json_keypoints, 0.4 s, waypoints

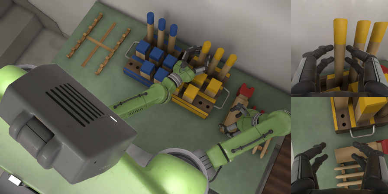R 427 -317 120, 2 44 -90, 99 -16 -6, 67, tips 18 -42 146, 18 42 146, -18 41 146, -18 -41 146. L 609 -94 180, 96 -29 0, -29 -96 1, 31, tips 18 24 146, 18 -23 146, -18 -23 146, -18 23 146. Base. Camera 50 -157 1199, 26 17 -95, 50 -87 -2
{"right": {"points": [424.9, -370.0, 227.9, 384.5, -310.0, 122.7, 470.5, -323.9, 117.9], "thumb": [18.3, -41.6, 146.1], "index": [18.4, 41.6, 146.2], "middle": [-18.4, 41.4, 146.1], "ring": [-18.4, -41.3, 146.1]}, "left": {"points": [494.1, -59.5, 180.4, 601.5, -118.6, 180.6, 616.2, -70.1, 180.3], "thumb": [18.5, 23.7, 145.8], "index": [18.4, -23.0, 145.8], "middle": [-18.4, -23.0, 145.8], "ring": [-18.4, 23.2, 146.3]}, "base": [0.0, 0.0, 0.000]}

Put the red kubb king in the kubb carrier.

{"right": {"points": [428.6, -369.4, 228.5, 387.4, -309.3, 123.6, 473.3, -325.7, 117.2], "thumb": [18.3, -41.8, 146.1], "index": [18.4, 42.0, 146.2], "middle": [-18.4, 41.8, 146.1], "ring": [-18.4, -41.7, 146.1]}, "left": {"points": [488.2, -57.5, 182.6, 595.3, -117.7, 182.8, 610.7, -67.0, 182.5], "thumb": [18.5, 24.1, 145.8], "index": [18.4, -25.0, 145.8], "middle": [-18.4, -25.0, 145.8], "ring": [-18.4, 25.5, 146.3]}, "base": [0.1, -0.2, 0.000]}
